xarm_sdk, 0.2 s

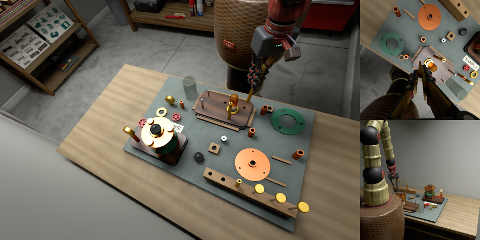R 367 247 204, 8 -5 -100, 86 -50 10, 9. Base. Camera 753 421 668, -22 -47 -85, -72 67 -19
arm.set_servo_cartesian([367.2, 247.1, 203.7, 174.4, 0.3, 59.8])
arm.set_gripper_position(56)
base.move(0.0, 0.0, 0.0)

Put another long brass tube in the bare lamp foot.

arm.set_servo_cartesian([362.1, 245.3, 193.3, 173.3, 0.1, 59.8])
arm.set_gripper_position(2)
